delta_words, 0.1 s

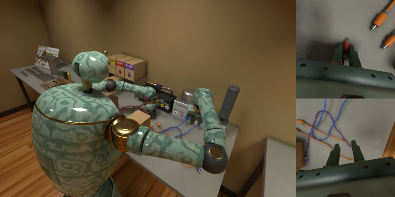R 288 530 636, 7 97 24, 96 0 -28, 30. L 78 716 924, 22 96 -16, -56 -1 -83, 17. Base. Camera 732, 2 51 86, 100 -4 0

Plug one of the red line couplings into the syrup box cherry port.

R right 0 L right 0 tipaway 0 open 10 B500500500
